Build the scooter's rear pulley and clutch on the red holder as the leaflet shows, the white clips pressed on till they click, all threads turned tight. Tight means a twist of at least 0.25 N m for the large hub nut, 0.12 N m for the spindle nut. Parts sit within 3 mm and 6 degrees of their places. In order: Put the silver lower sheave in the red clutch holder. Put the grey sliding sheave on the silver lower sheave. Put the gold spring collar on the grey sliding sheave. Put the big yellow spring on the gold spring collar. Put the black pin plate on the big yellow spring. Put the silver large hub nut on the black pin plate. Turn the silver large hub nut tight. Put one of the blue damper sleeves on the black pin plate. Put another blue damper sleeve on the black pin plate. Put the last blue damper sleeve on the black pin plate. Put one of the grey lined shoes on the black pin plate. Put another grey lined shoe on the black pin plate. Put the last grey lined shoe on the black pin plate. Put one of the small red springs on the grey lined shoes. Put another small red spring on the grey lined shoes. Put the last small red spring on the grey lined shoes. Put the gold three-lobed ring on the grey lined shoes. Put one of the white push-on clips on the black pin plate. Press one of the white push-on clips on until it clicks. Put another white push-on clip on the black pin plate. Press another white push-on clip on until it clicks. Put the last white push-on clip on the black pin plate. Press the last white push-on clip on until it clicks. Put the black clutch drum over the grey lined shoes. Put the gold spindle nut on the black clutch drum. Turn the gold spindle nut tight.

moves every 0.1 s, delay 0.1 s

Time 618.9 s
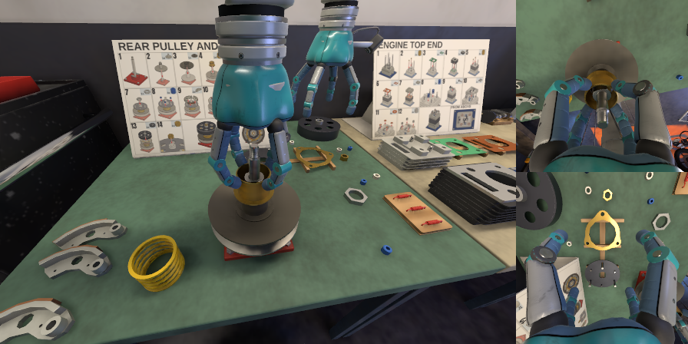C538 R534529350500600500442500419118t500434623i565500623m500565623r435500623e587451308 L498535297500600500578500562042t500527623i528500623m500471623r472500623e445436281 E491538

L500499499i481498493r519498492
Li481498493r519498492
Li481498493m501521492r519498492
Li481498493m501521492r519498492
L500503499i481498493m501521492r519498492
L500509499i481498493m501521492r519498492
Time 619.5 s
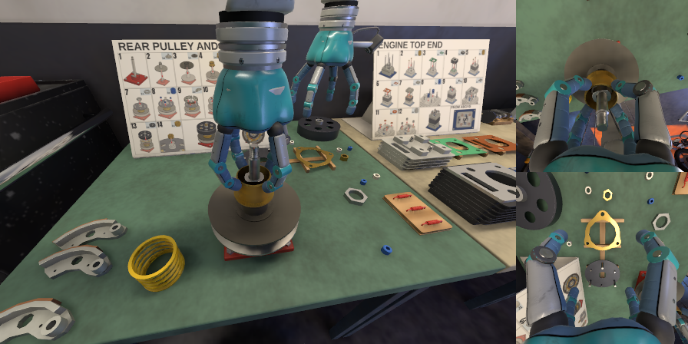C538 R534529350500600500442500419118t500434623i565500623m500565623r435500623e587451308 L498536297500600500578500562042t500527623i528500623m500471623r472500623e445436281 E491538

L500511499i481498493m501521492r519498492
L500509499i481498493m501521492r519498492
L500507499i481498493m501521492r519498492
L500506499i481498493m501521492r519498492
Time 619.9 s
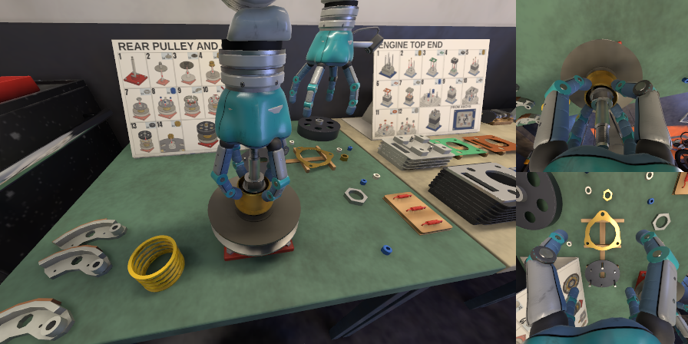C538 R534529350500600500442500419118t500434623i565500623m500565623r435500623e587451308 L498540297500600500578500562042t500527623i528500623m500471623r472500623e446439282 E491538

L500503499i481498493m501521492r519498492
L500500499t500486495i481498493m501521492r519498492
Li481498493m501521492r519498492
Li481498493m501521492r519498492
Lt500487495i482498494m501519493r518498493
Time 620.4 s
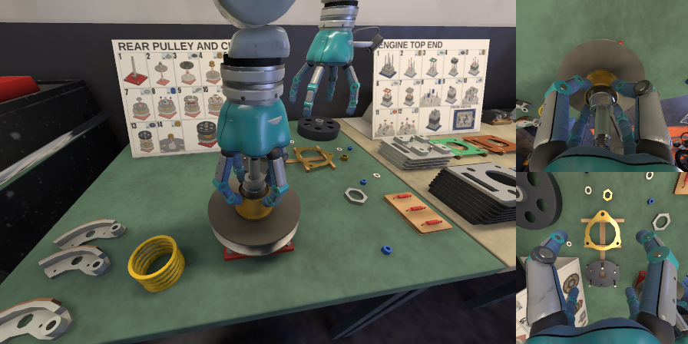C538 R534529350500600500442500419118t500434623i565500623m500565623r435500623e587451308 L498543297500600500578500563042t500527623i528500623m500471623r472500623e447441282 E491538

Lt500494498i492499497m500509497r508499497
Lt500501500i501500500m500499500r499500500
Lt500502500i502500500m500498500r498500500
Lt500503500i503500500m500497500r497500500
Lt500503500i503500500m500497500r497500500
hold
L500499499t500502500i501500500m500499500
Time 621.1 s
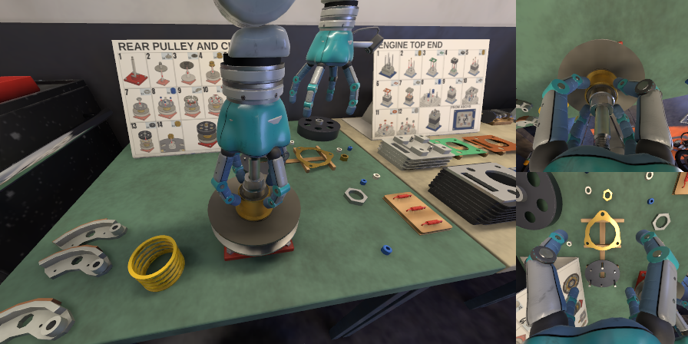C538 R534529350500600500442500419118t500434623i565500623m500565623r435500623e587451308 L498542297500600500578500562050t500531624i532500623m500467623r468500623e447440282 E491538

hold
L500495499
L500489499
L500481499
L500473499
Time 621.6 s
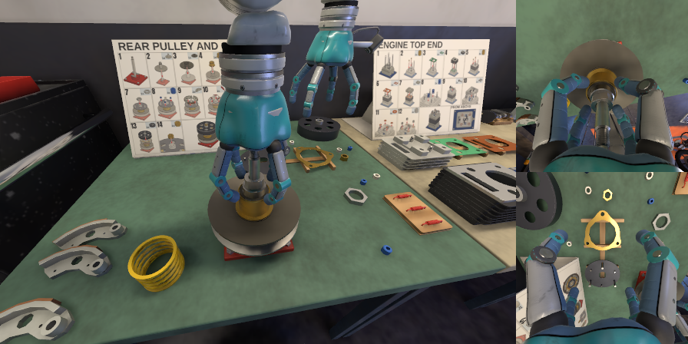C538 R534529350500600500442500419118t500434623i565500623m500565623r435500623e587451308 L498540297500600500578500562052t500532624i533500623m500467623r468500623e446439282 E491538

L500465499
L500459500
L497463497
L491473494
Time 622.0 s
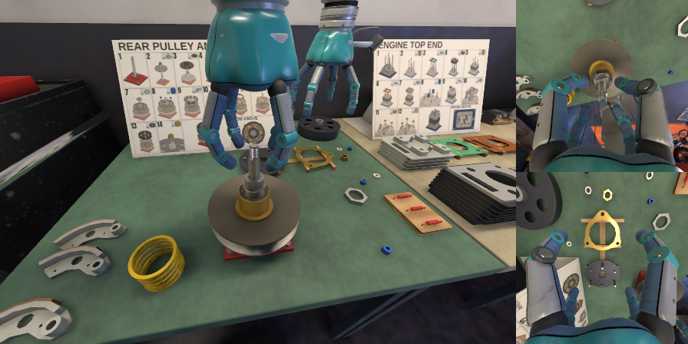C538 R534529350500600500442500419118t500434623i565500623m500565623r435500623e587451308 L498524297500600500578500562052t500532624i533500623m500467623r468500623e442431279 E491538

L480488488e483484492
L469503481e480486493
L463517478500499500500e480493496
L463528478500498500500e485500500
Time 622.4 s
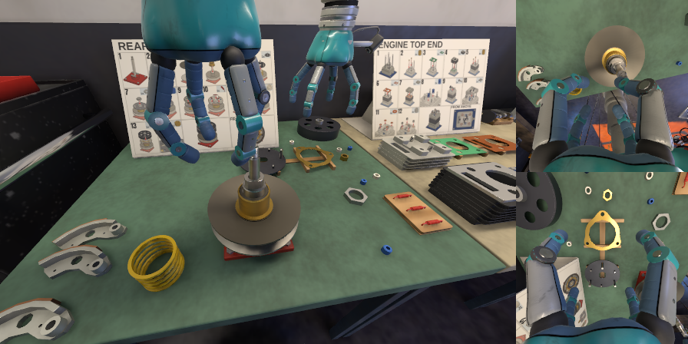C538 R534529350500600500442500419118t500434623i565500623m500565623r435500623e587451308 L488522291500600500578500563052t500532624i533500623m500467623r468500623e435424275 E491538

L466536479499498500500e493507504
L468540481e501510506
L471539482500499500500
L475534484500499500500
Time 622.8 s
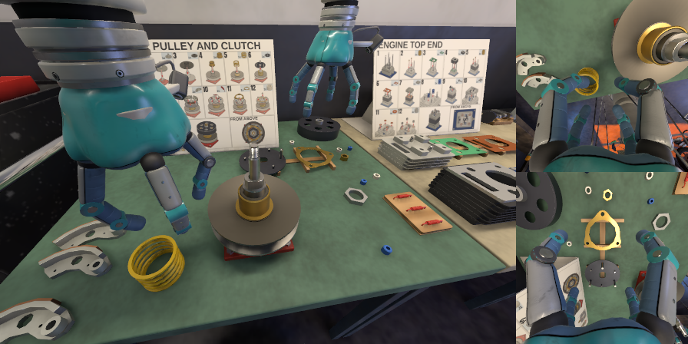C538 R534529350500600500442500419118t500434623i565500623m500565623r435500623e587451308 L473539283500600500577500564052t500532624i533500623m500467623r468500623e431425276 E491538

L480526487e501515508
L485519491e491518509
L492510495e490513506
hold
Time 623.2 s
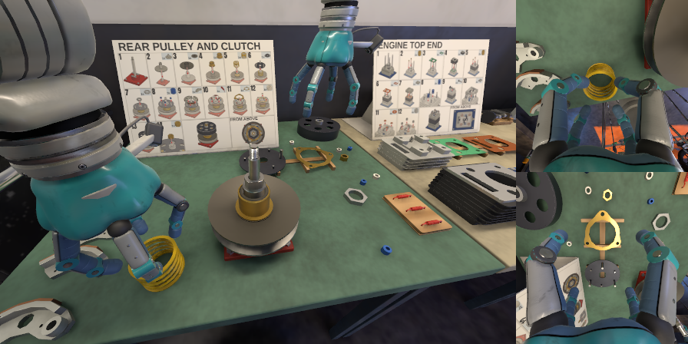C538 R534529350500600500442500419118t500434623i565500623m500565623r435500623e587451308 L465550278500600500576500565052t500532624i533500623m500467623r468500623e431432280 E491538

L500499499
hold
Lt500501500i501500500r499500500
Lt500508500i508500500m500492500r492500500
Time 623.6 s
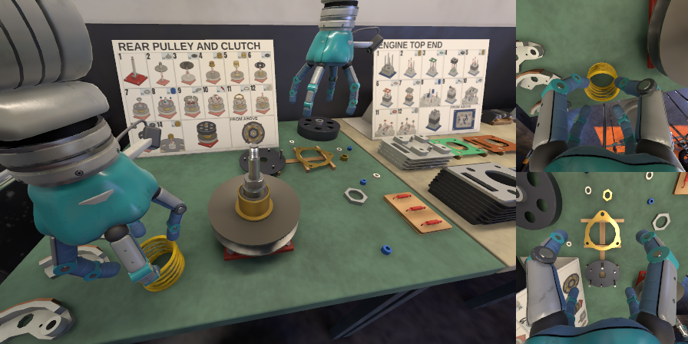C538 R534529350500600500442500419118t500434623i565500623m500565623r435500623e587451308 L465550278500600500576500565052t500532624i533500623m500467623r468500623e430433280 E491538

hold
Lr493500500
Lm500497500
hold
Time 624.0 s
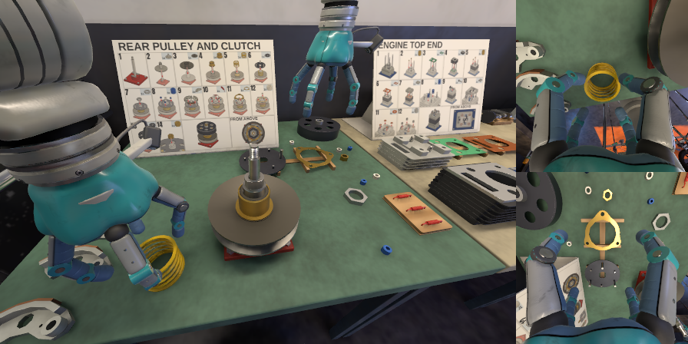C538 R534529350500600500442500419118t500434623i565500623m500565623r435500623e587451308 L465550278500600500576500565066t500540623i540500623m500460623r460500623e430433280 E491538

L501499499
L501504500t500501500
L500511502500499500500
L500513502
L500512501e495515506
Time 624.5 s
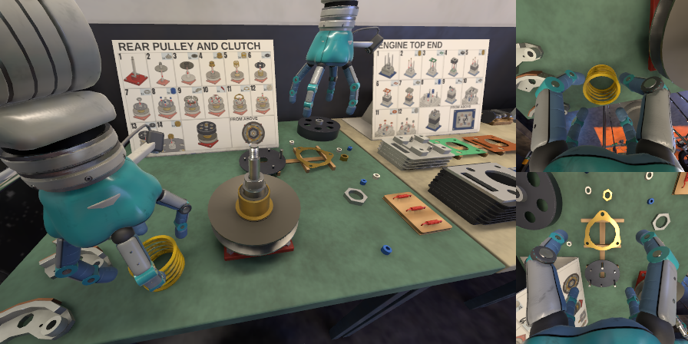C538 R534529350500600500442500419118t500434623i565500623m500565623r435500623e587451308 L465553279500600500576500565067t500540623i540500623m500460623r460500623e430436281 E491538

L500507500
hold
hold
Lt500498500i498500500m500502500r502500500
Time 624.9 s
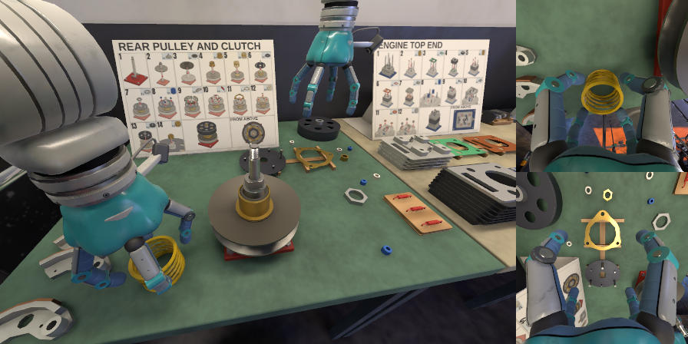C538 R534529350500600500442500419118t500434623i565500623m500565623r435500623e587451308 L465557279500600500575500566067t500541623i540500623m500460623r460500623e429440283 E491538

Lt500495500i495500500m500505500r505500500
Lt500495500
Lt500494500i495500500m500505500r505500500
Lt500494500i495500500m500505500r505500500
Lt500494500i495500500m500505500r505500500
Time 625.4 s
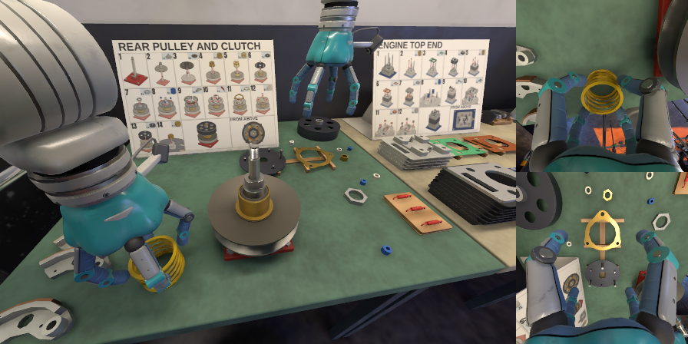C538 R534529350500600500442500419118t500434623i565500623m500565623r435500623e586451308 L465556279500600500575500566058t500536624i536500623m500464623r464500623e429440283 E491538

Lt500499500i495500500m500505500r505500500
Lt500495499i495500499m500506499r506500499
Lt500490496i487500496m500514496r513500496
Lt500484495i480500493m500521493r520500493
Lt500484494i480500492m500521492r521500492
Lt500485495i480500493
Lr520500493
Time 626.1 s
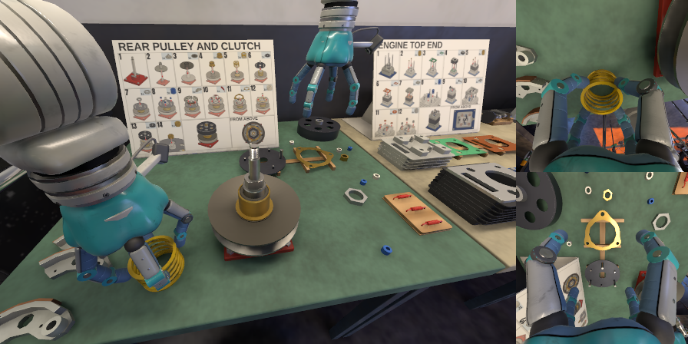C538 R534529350500600500442500419118t500434623i565500623m500565623r435500623e587451308 L465557279500600500575500566051t500532623i532500623m500467623r467500623e429440283 E491538

hold
hold
L500493499
L501485499
L503475501
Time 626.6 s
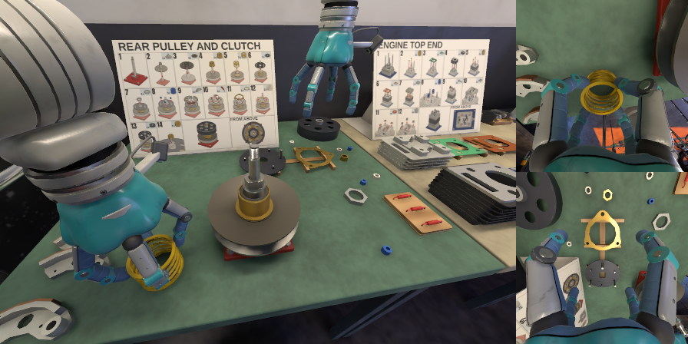C538 R534529350500600500442500419118t500434623i565500623m500565623r435500623e587451308 L465555279500600500575500566051t500532623i532500623m500467623r467500623e429439283 E491538

L507468503
L515460508500501500500
L523456512
L528455515500501500500
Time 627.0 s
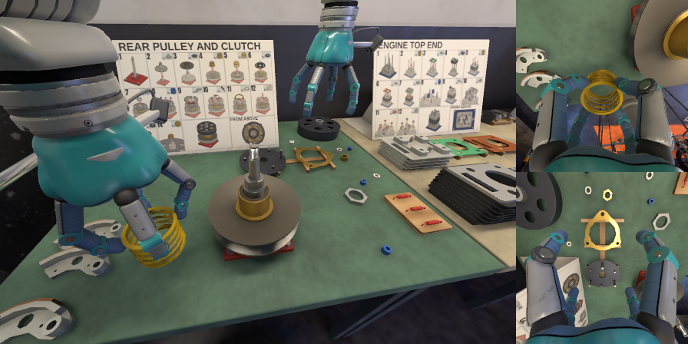C538 R534529350500600500442500419118t500434623i565500623m500565623r435500623e587451308 L470540282500600500576500565051t500532623i532500623m500467623r467500623e427430278 E491538

L529457516500501500500
L530457516500501500500
L531460516500501500500
L533465517501502500500
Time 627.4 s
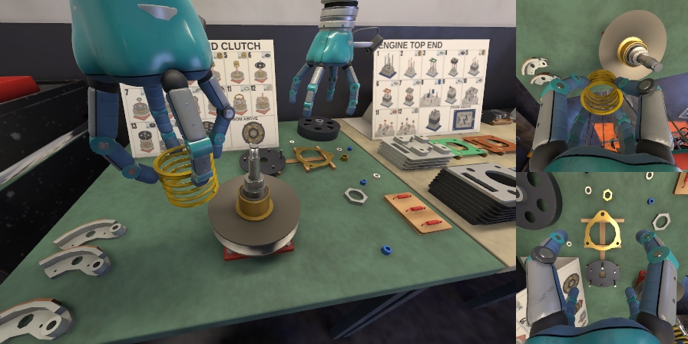C538 R534529350500600500442500419118t500434623i565500623m500565623r435500623e587451308 L482522289500600499577500564051t500532623i532500623m500467623r467500623e427424275 E491538

L533472517
L528486514
L523499511e520508504
L514516506e517512506
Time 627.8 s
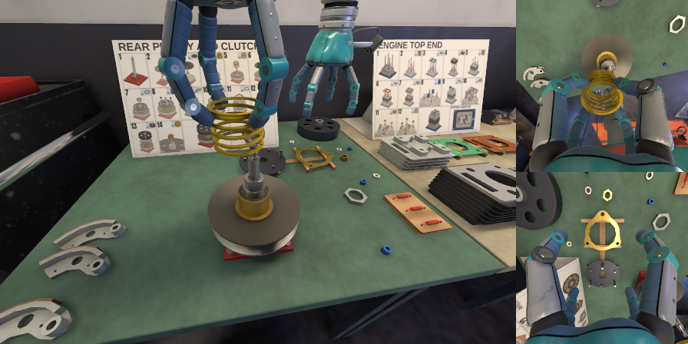C538 R534529350500600500442500419118t500434623i565500623m500565623r435500623e586451308 L495513296500600500578500563051t500532623i532500623m500467623r467500623e434423275 E491538

L506529502e513516508
L501535500e510519509
L500533500e508519508
L500525499e507514506
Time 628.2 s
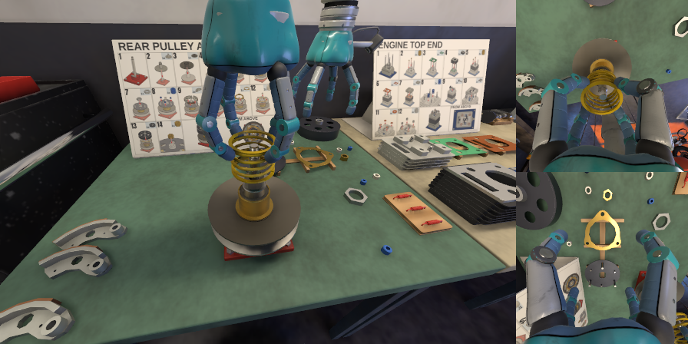C538 R534529350500600500442500419118t500434623i565500623m500565623r435500623e587451308 L498526297500600500578500563051t500532623i532500623m500467623r467500623e441430278 E491538

L500516498e505510504
L500507499e502505502
Le501501500
hold
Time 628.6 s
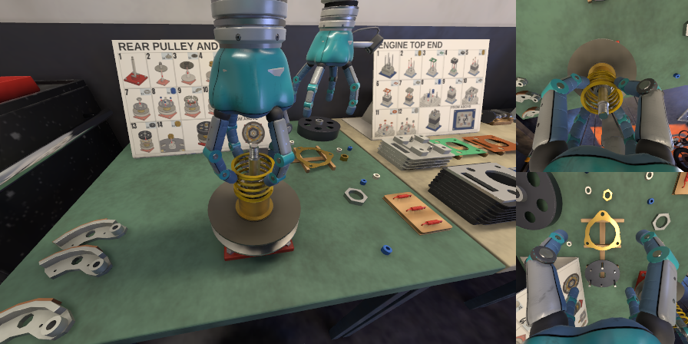C538 R534529350500600500442500419118t500434623i565500623m500565623r435500623e587451308 L498532297500600500578500563051t500532623i532500623m500467623r467500623e443435280 E491538

hold
L500499498
L500501498
L500502498
L500502499
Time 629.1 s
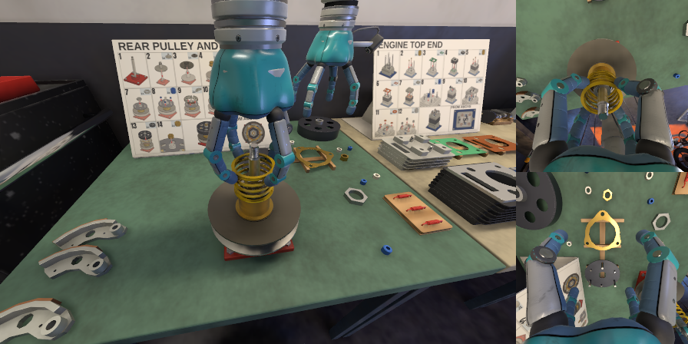C538 R534529350500600500442500419118t500434623i565500623m500565623r435500623e587451308 L498532297500600500578500563051t500532623i532500623m500467623r467500623e443435280 E491538

L500502499
L500502499
L500501499
L501500499
